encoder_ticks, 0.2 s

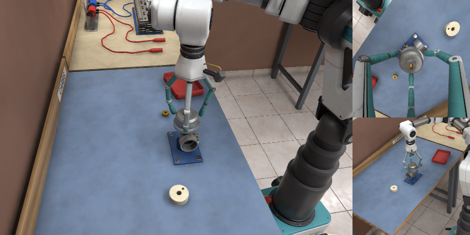R joints 102 38 -91 102 -84 92 -125, 495 -84 126, 0 0 -100, 99 15 0, 78, tips 0 -46 199, 40 23 200, -39 23 200. Torso joints 297. Camera 711 479 647, -23 -72 -66, -96 28 4
3204,2482,1011,3206,1090,3095,627,78,0,-46,199,40,23,200,-39,23,200,297

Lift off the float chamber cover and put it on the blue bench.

3204,2483,1011,3206,1090,3095,627,70,0,-41,199,36,20,200,-35,20,200,297
